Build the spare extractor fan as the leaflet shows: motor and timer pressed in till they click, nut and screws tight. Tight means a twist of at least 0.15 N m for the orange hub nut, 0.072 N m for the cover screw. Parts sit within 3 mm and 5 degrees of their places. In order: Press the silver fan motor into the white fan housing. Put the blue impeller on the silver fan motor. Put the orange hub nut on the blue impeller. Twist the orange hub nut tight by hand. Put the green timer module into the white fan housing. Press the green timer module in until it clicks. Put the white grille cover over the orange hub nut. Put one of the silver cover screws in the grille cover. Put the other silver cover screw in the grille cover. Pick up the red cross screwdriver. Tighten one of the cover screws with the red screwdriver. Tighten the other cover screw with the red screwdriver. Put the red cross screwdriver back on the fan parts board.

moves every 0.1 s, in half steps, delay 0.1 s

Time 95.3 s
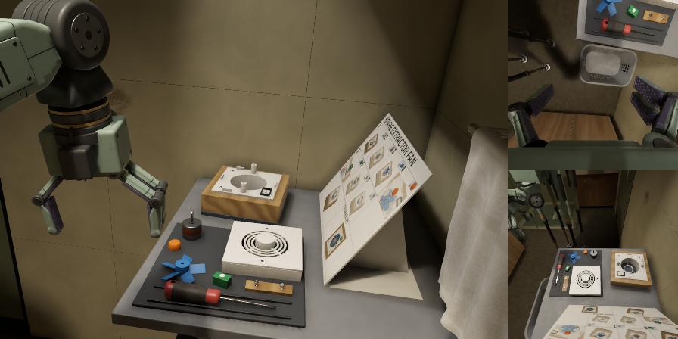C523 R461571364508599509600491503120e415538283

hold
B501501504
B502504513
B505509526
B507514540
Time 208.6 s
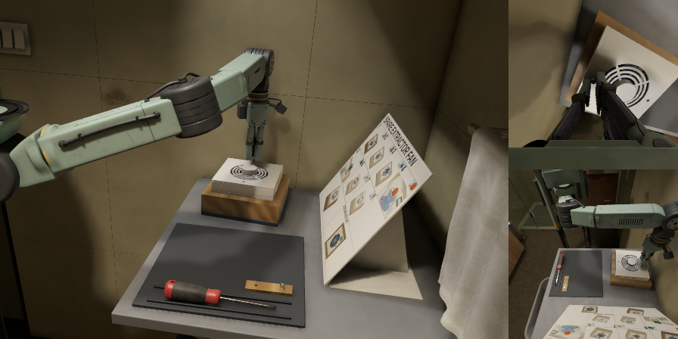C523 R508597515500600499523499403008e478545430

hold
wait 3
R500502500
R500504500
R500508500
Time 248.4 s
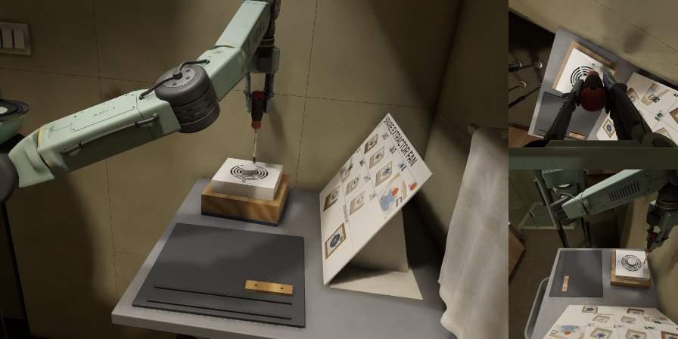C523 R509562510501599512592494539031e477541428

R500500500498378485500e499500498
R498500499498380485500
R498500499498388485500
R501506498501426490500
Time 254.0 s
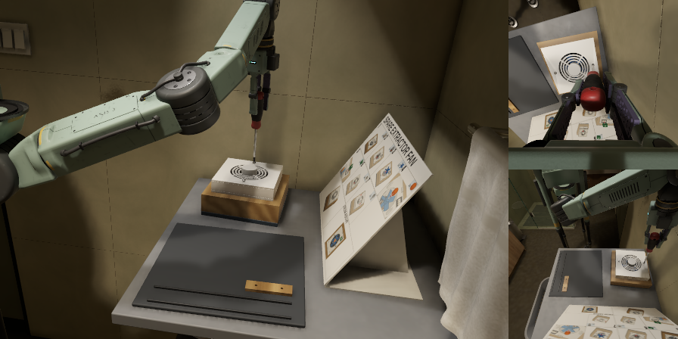C523 R509562510502599512517487598031e477543428

R501510498499478498500
R499508502498544506500
R501506502501594513500
R501506502502618515500
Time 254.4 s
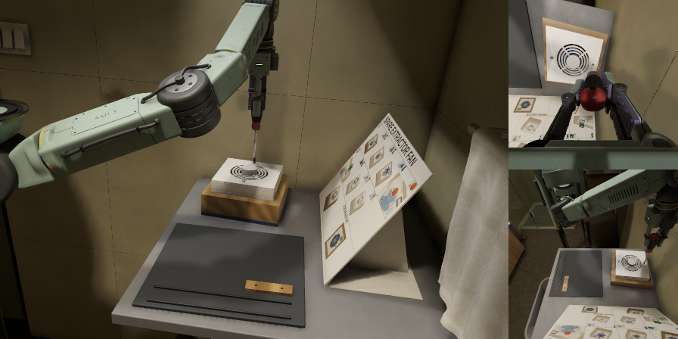C523 R509563510502599512517487598031e477542427

R502506501501624517500
R502506501501624517500
R502506501501626517500
R502506501501626517500
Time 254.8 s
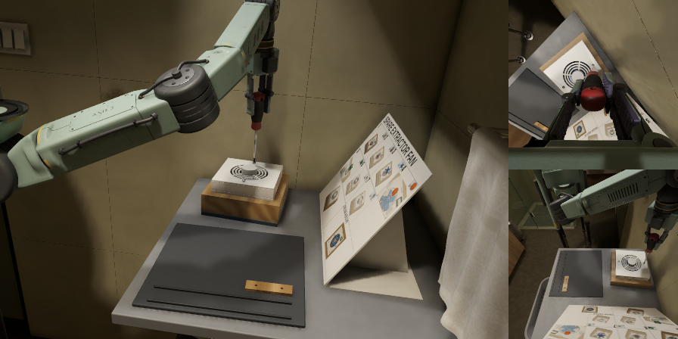C523 R509563510502599513580491559031e477541426

R502506501499626516500
R502506501499624516500
R502506501501624517500
R502506501501622517500e500500500
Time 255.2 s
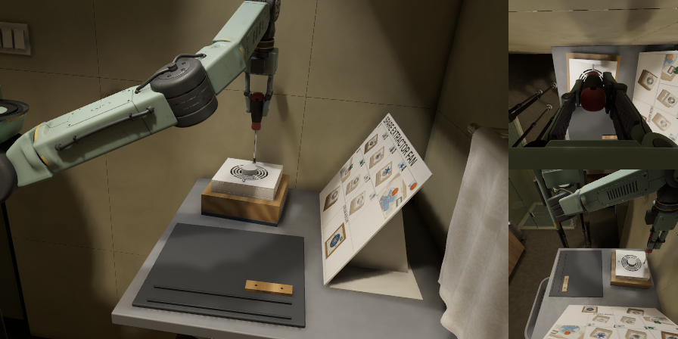C523 R509563510502599513597502475031e476538426

R500506500501624517500
R500506500501624517500
R501506498501622517500
R500506500501622517500
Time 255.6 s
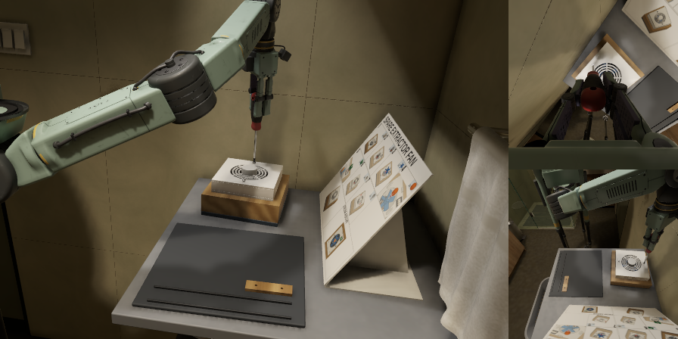C523 R509563510502599513542511410031e475536425

R500506500501624517500
R500506500501624517500
R500506500501624517500
R500506500501624517500e498496499
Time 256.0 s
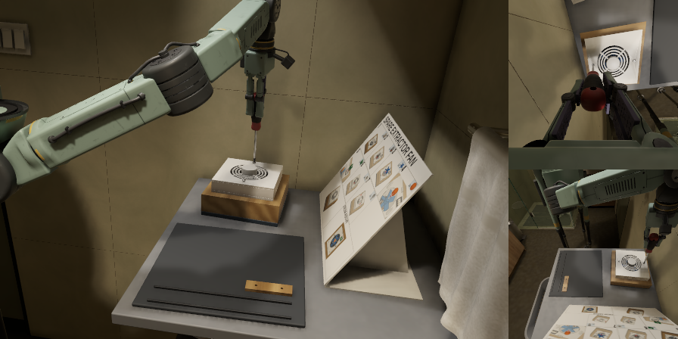C523 R509563509502599513457512411031e473532424

R498506501501622517500
R498506501501626517500
R498506501501618517500
R499506502501574511500
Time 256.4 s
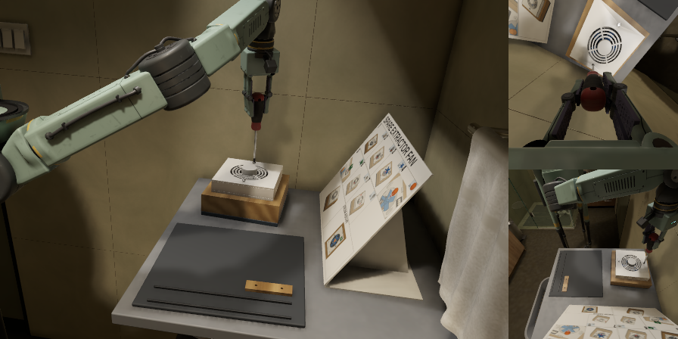C523 R509563509502599513401503488031e471529423

R499506502498530506500
hold
R500506500499502502500
hold
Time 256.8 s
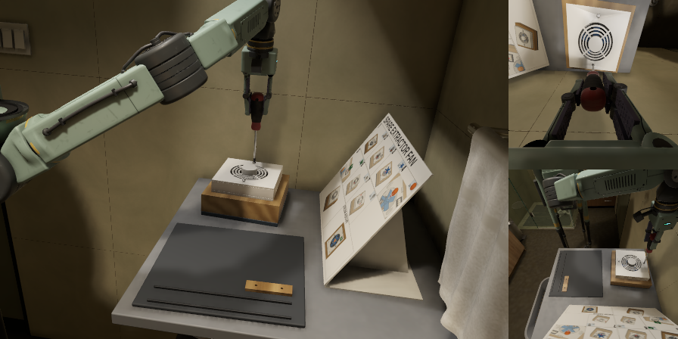C523 R509563509502599512401501510031e471528423

R500500500500492500500
R500494500499478498500
R500492500498442493500
R502496501499404489500
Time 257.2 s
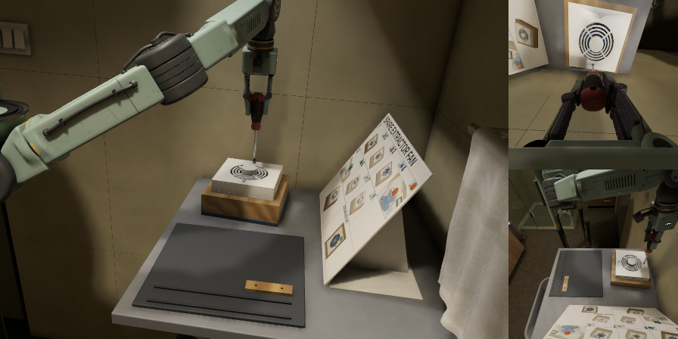C523 R509562509501599512400502499031e471529424

R502500501500384485500
R502500501498378485500
R500498500499380483500
R499500502498380485500
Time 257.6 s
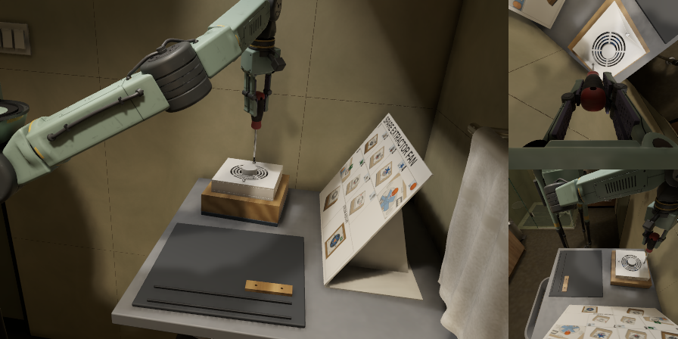C523 R509562509501599512425509434031e473532424

R502500501498380485500
R501500502498380485500
R499500502500380485500
R499500502500378485500
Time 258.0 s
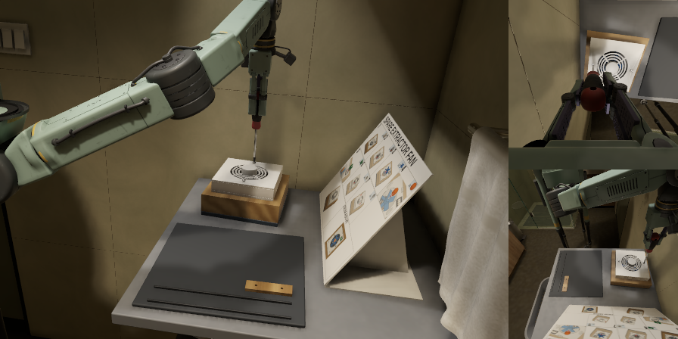C523 R509562510501599512514512402031e475536426

R499500502498380485500
R499500502499380483500
R498500501498378485500
R498498499498378485500
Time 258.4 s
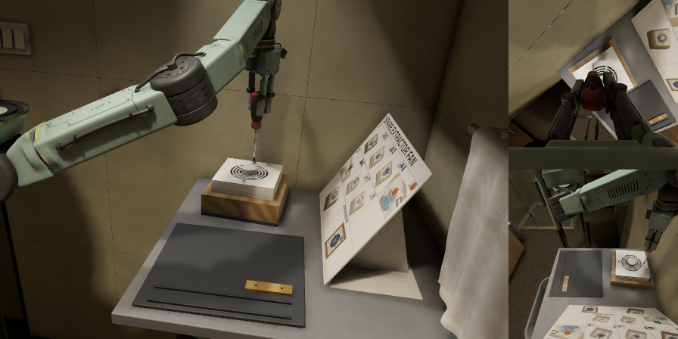C523 R509562510502599513584505447031e476539426

R498498501498378485500
R499500502498380485500
R500500500498380485500e507518506
R498500499498378485500
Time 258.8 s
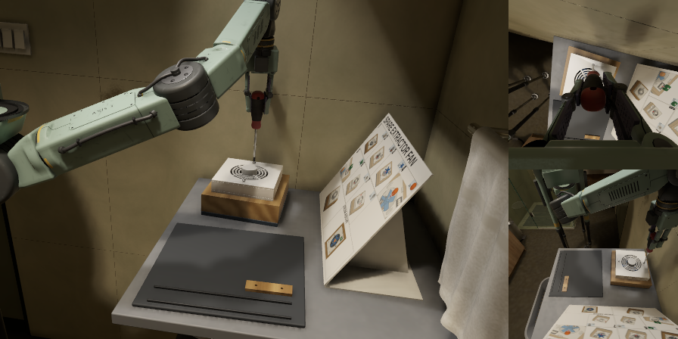C523 R509562510501599512595495531031e477541428

R498500499500380485500
R498500499498380485500
R499500498498378485500e500500500
R498502499498388485500e497490495
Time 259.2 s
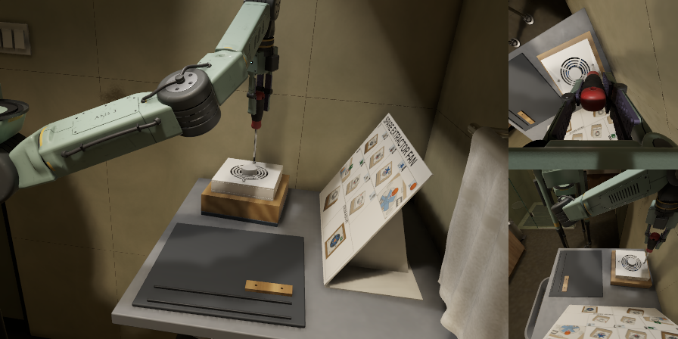C523 R509562510501599513547488587031e478543428

R501506498498426491500
R501510498501478498500
R502508501500544506500
R501506502501594513500
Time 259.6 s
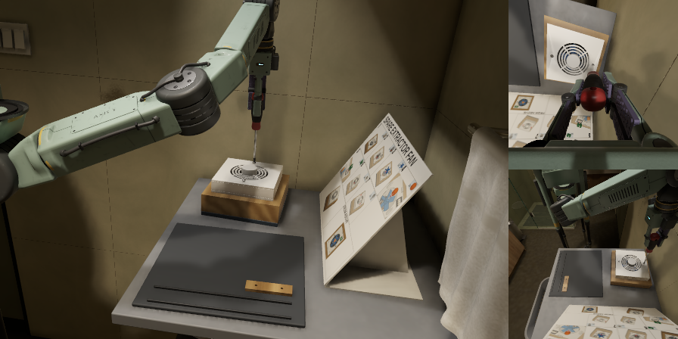C523 R509563509501599513500487599031e477542427

R501506502500618515500
R502506501502622515500
R502506501501624517500
R502506501501628517500
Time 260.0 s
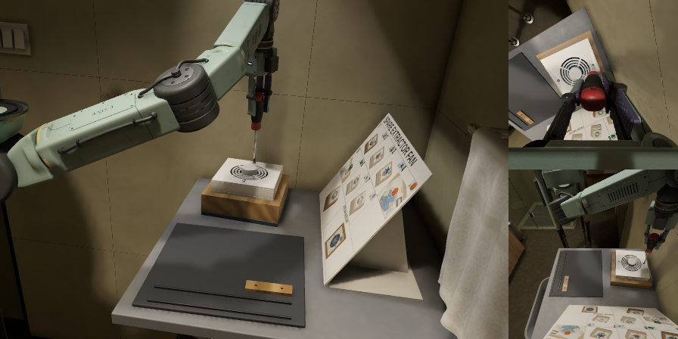C523 R509563510501599513573490568031e477540426

R502506501499626516500
R502506501499624516500
R502506501499624516500e498498499
R500506500501624517500
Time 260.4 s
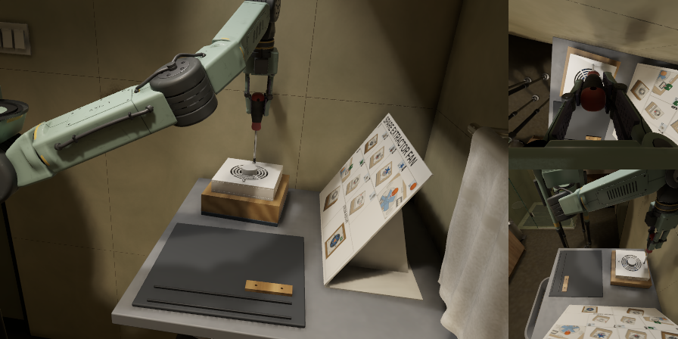C523 R509563510502599513599500486031e476537425

R501506498501628517500
R501506498501624517500
R502506501501624519500
R500506500499624518500
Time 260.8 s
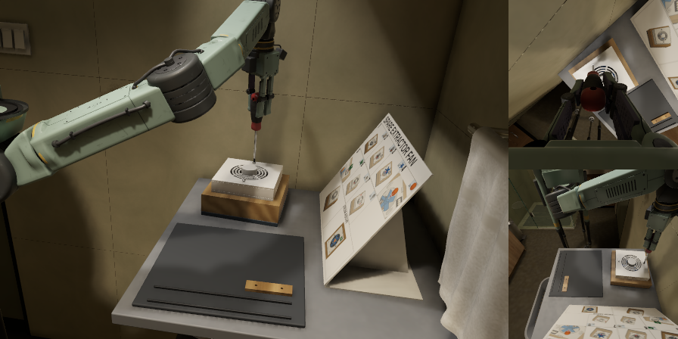C523 R509563509502599513560509421031e475535424

R500506500499624516500
R498506499501626517500
R500506500501628517500e496494499
R500506500501626517500e502508501
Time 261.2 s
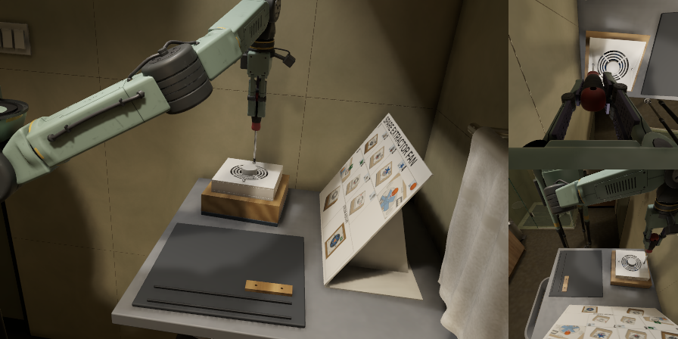C523 R509563509502599513477513404031e473532423

R500506500501626517500e504510499
R498506499501624517500
R498506501501626517500
R498506501499620516500
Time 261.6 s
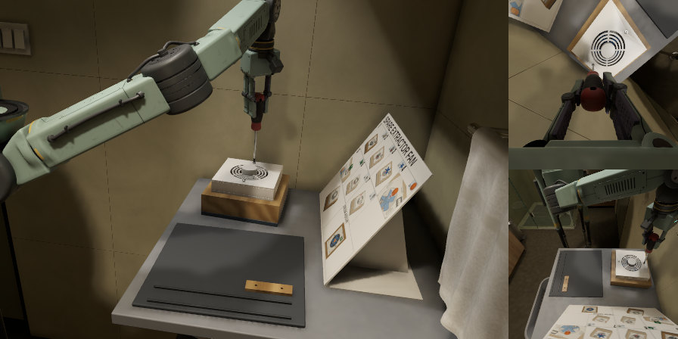C523 R509563509502599513406506468031e472531423

R499506502499576510500
R500506500500532506500
hold
hold
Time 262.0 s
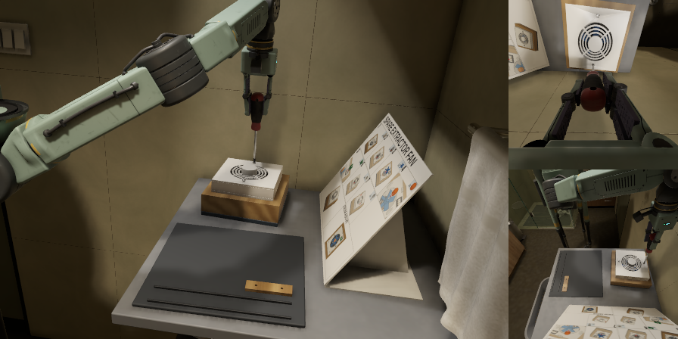C523 R509563509502599513401500512031e471529423

R499500502498492499500
R499494502499478498500
R500492500498442493500
R500494500499404489500
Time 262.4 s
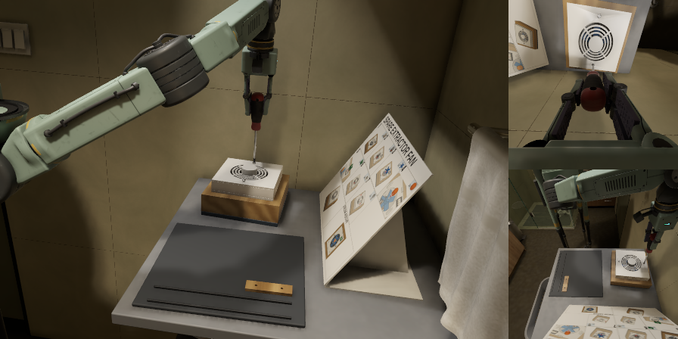C523 R509563509501599512400501501031e472529424

R502500501498384485500
R502502501500378485500
R502500501498378485500
R502498501498380485500
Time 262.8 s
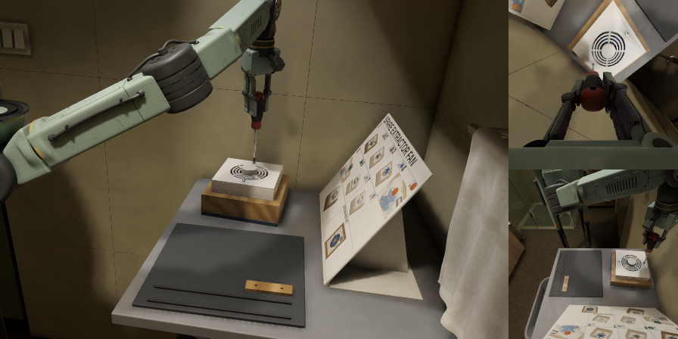C523 R509562509501599512424509435031e473532424

R499500502499378483500
R499500502500380485500
R499500502500378485500
R501500502498378485500
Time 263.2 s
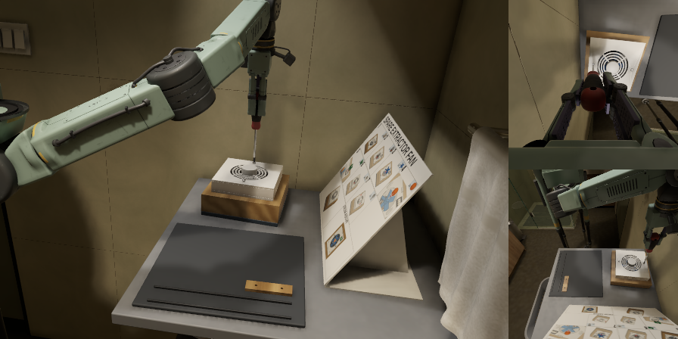C523 R509562509501599512501512401031e475536425

R499500502499378483500
R499500502498380485500
R500500500498380485500
R498500499498378485500
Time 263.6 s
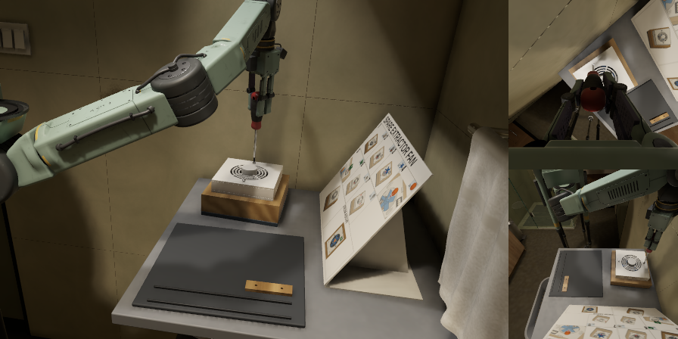C523 R509562510501599512577507436031e476538427

R498500499500378485500
R498498501500380485500
R498498501498378485500e504516507
R498500499498382485500
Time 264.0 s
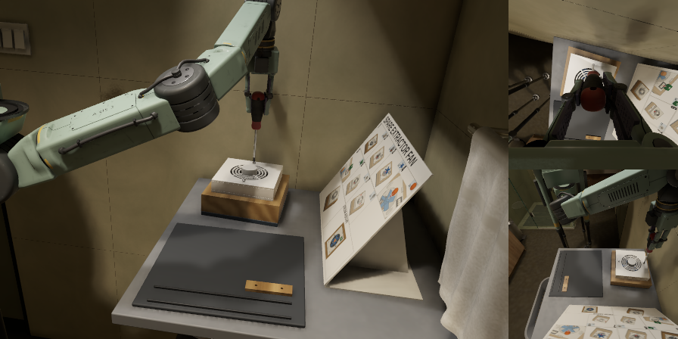C523 R509562510501599513598497519031e477541427

R498502499498380485500
R501500498498380485500
R498498499498380485500e497492495
R498500499500388485500
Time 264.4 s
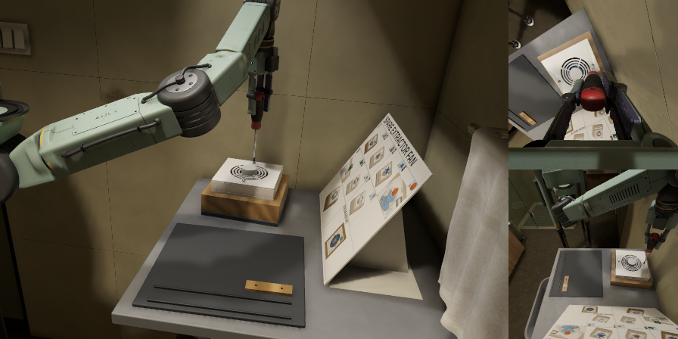C523 R509562510501599512539488591031e477543428

R499506498499426489500
R502512499501476498500
R502508501500540506500
R501506502501586513500
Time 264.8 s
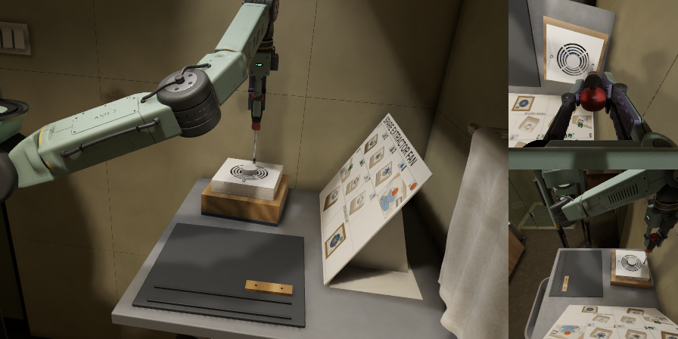C523 R509563510502599513498487599031e478543427

R499506502500608515500
R501506502502614515500
R502506501502614515500
R502506501501616517500
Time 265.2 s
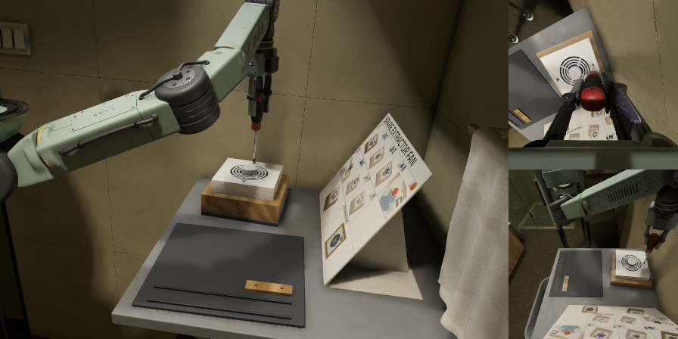C523 R509563510502599513561489578031e477541426

R501506502499618516500
R501506502500616515500
R502506501500616515500
R502506501502614515500e499498498
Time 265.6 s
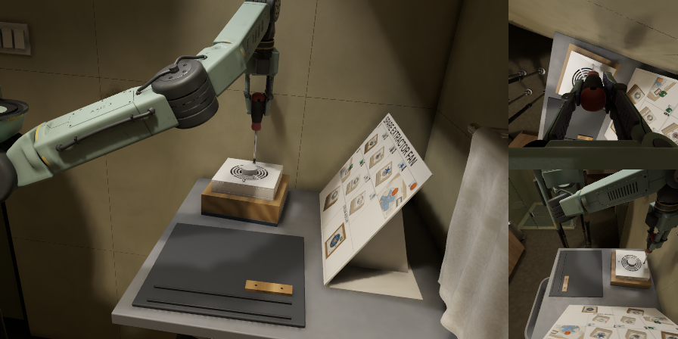C523 R509563510502599513600498498031e476538426

R502506501502614515500
R502506501501616517500
R501506498501618517500
R501506498502616515500
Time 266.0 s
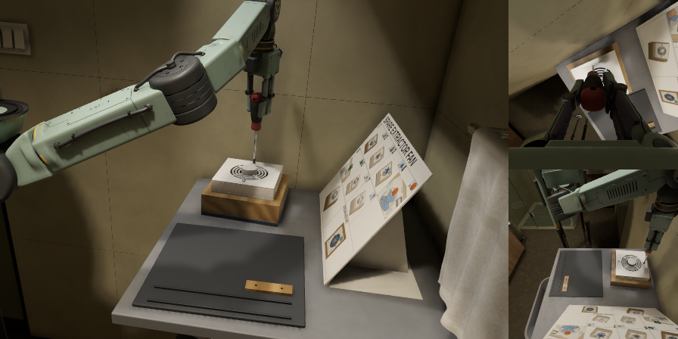C523 R509563510501599513569508428031e475536425

R500506500499618516500
R500506500499616516500
R500506500501616517500
R502506499502614515500
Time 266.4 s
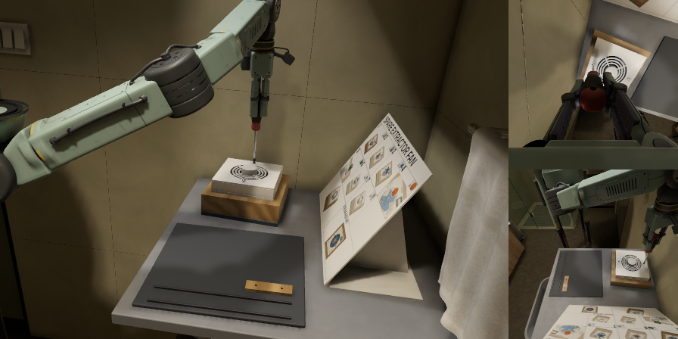C523 R509563510502599512505512401031e474533424

R502508499501596513500e499498498
R502508499501578511500e502504499
R503508497499568510500e499502496
R503508497500562508500e502504499
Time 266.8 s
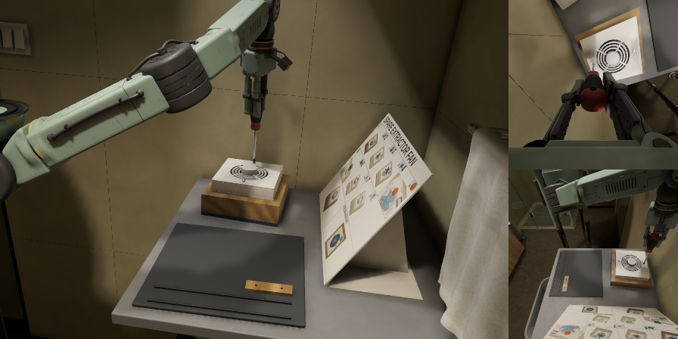C523 R509563510502599513443512419031e473532424

R501508498498544506500e504506501
hold
hold
hold
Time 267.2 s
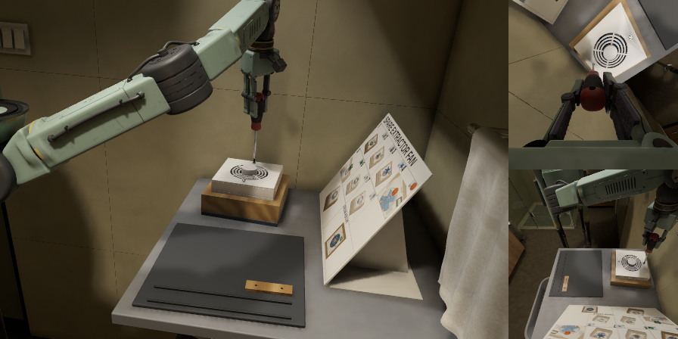C523 R509563509502599513424510436032e473532424

hold
R502504499499490502500
R502500499498476499500
R500492500499478498500
R498480499499482498500
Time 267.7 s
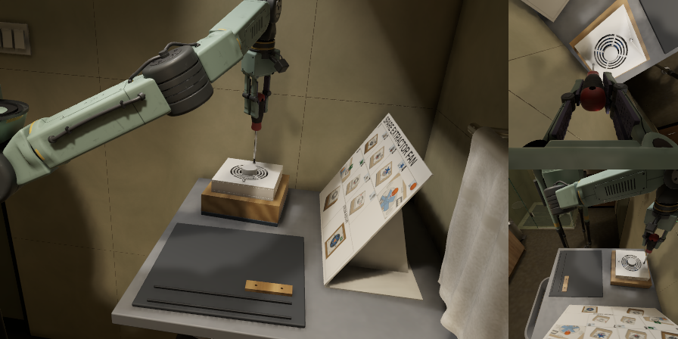C523 R510563509501599513431510429031e474533424

R499470498500454494500
R500470494499414489500
R498480487496392486500
R496492478496386486500
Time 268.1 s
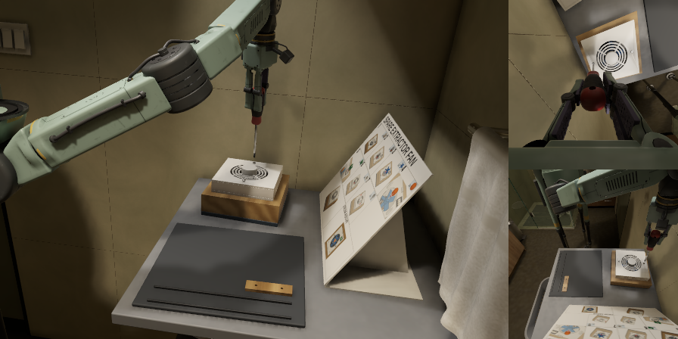C523 R509558509501599513458512410031e473532425

R492498469495382488500
R493500460493384490500
R492498456492384491500
R490498454492386491500
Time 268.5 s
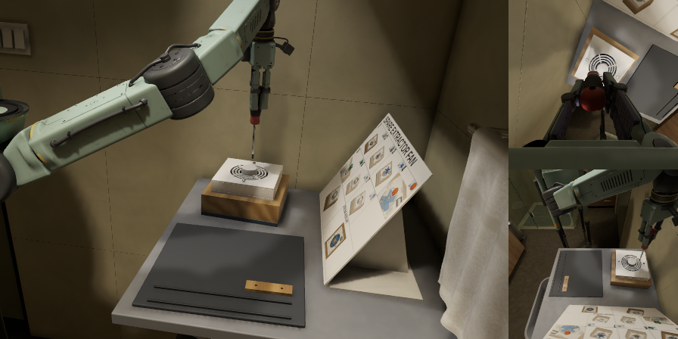C523 R508557503501600510539508408031e474534422

R489500451491382493500
R487500451491382495500
R488500455492384498500
R489500459494384498500e504510472
